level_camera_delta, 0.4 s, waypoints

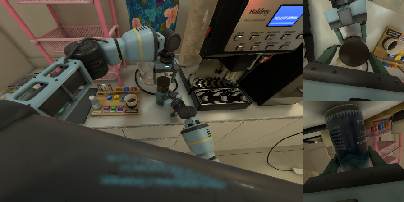R 65 447 463, -54 14 83, -84 -1 -55, 74. L 69 356 459, -2 100 1, -99 -2 -12, 90. Base. Head 15 49. Camera 541, 0 75 66, 100 0 0

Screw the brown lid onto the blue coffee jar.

R500500499502500500490 L500500500501408499500 B500500500 E501500
